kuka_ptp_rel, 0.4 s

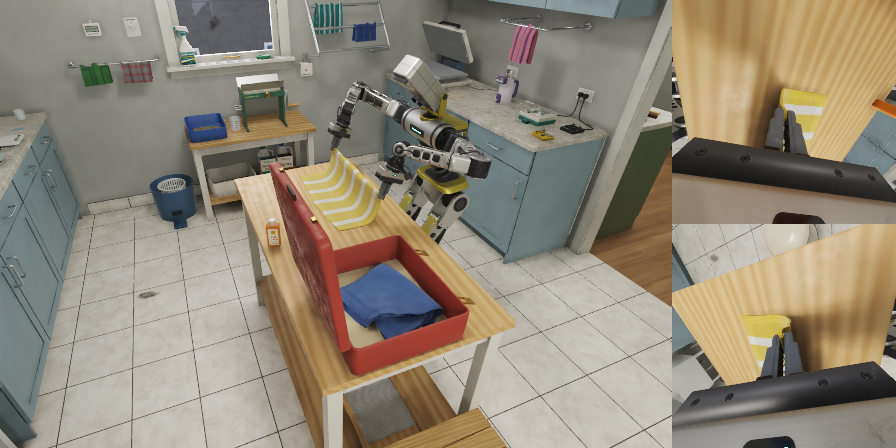R joints 120 63 -111 124 85 -76 -29, 433 -247 979, 38 0 -93, -93 1 -38, 4. L joints 113 68 -103 121 84 -79 -38, 439 276 979, 37 -1 -93, 93 -1 37, 4. Torso joints 357. Base. Camera 1174 1542 1818, -32 -77 -56, -92 39 -1

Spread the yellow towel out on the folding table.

R: PTP_REL {A1 -2.50, A2 3.61, A3 -4.83, A4 7.21, A5 -3.10, A6 1.92, A7 3.76}
R: GRIP(0.0)
L: PTP_REL {A1 -4.22, A2 5.01, A3 -2.96, A4 7.61, A5 -3.34, A6 1.67, A7 2.80}
L: GRIP(0.0)
